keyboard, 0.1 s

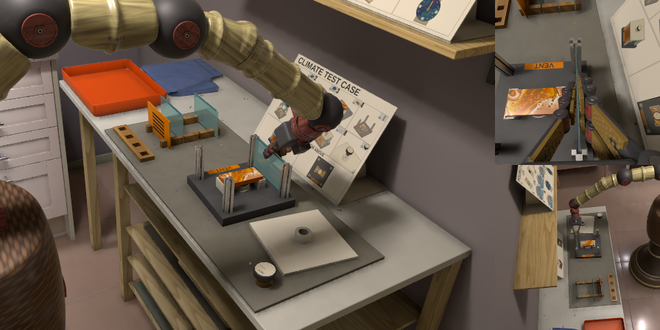R 113 716 1257, -34 73 59, 87 1 49, 2. Camera 836, 4 52 86, 100 -7 0

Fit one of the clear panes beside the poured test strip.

> z17
